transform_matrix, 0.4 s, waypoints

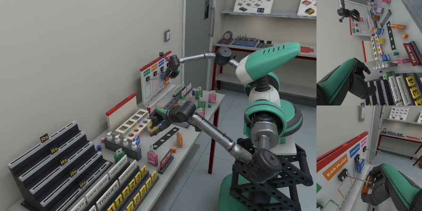R 694 -237 1014, 49 -9 -87, -17 -99 1, 47, tips 15 14 124, 21 76 125, 4 76 125, -12 70 122, -27 72 109. L 536 452 1073, 64 27 -72, -37 93 1, 24, tips 15 -20 124, 15 -74 126, 6 -43 74, -10 -40 66, -22 -39 59. Base. Camera 222 1205 1675, 30 -81 -51, -94 -34 -3
right matrix: 0.857 -0.166 0.488 0.694 -0.138 -0.986 -0.093 -0.237 0.496 0.012 -0.868 1.014; gripper: 0.047; thumb: 0.015 0.014 0.124; index: 0.021 0.076 0.125; middle: 0.004 0.076 0.125; ring: -0.012 0.070 0.122; little: -0.027 0.072 0.109
left matrix: -0.667 -0.373 0.645 0.536 -0.259 0.928 0.270 0.452 -0.699 0.013 -0.715 1.073; gripper: 0.024; thumb: 0.015 -0.020 0.124; index: 0.015 -0.074 0.126; middle: 0.006 -0.043 0.074; ring: -0.010 -0.040 0.066; little: -0.022 -0.039 0.059
base: 0.000 0.000 0.000

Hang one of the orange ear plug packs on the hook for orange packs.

right matrix: 0.859 -0.165 0.485 0.746 -0.137 -0.986 -0.093 -0.245 0.494 0.013 -0.870 1.006; gripper: 0.032; thumb: 0.015 0.025 0.123; index: 0.021 0.070 0.125; middle: 0.004 0.072 0.125; little: -0.027 0.073 0.109
left matrix: -0.658 -0.377 0.652 0.537 -0.255 0.926 0.277 0.452 -0.708 0.016 -0.706 1.073; index: 0.015 -0.074 0.125; middle: 0.006 -0.044 0.074; little: -0.021 -0.039 0.059
